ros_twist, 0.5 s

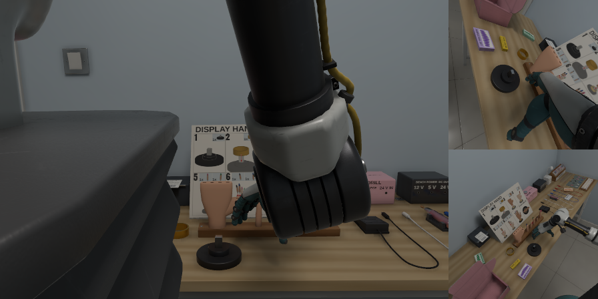R 501 -283 74, 0 0 -100, 76 64 0, 96, tips 15 -21 118, 21 115 119, 4 116 120, -13 116 117, -28 113 96. Base. Camera -190 -188 387, 98 -3 -18, -4 -100 -2

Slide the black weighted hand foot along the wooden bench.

twist: {linear: {x: 0.007, y: 0.052, z: 0.014}, angular: {x: 0.00, y: 0.00, z: 0.09}}
gripper: {position: 0.096}
thumb: {thumb_x: 0.000, thumb_y: 0.000, thumb_z: 0.000}
index: {index_x: 0.000, index_y: 0.000, index_z: 0.000}
middle: {middle_x: 0.000, middle_y: 0.000, middle_z: 0.000}
ring: {ring_x: 0.000, ring_y: 0.000, ring_z: 0.000}
little: {little_x: 0.000, little_y: 0.000, little_z: 0.000}
cmd_vel: {linear: {x: 0.000, y: 0.000}, angular: {z: 0.000}}
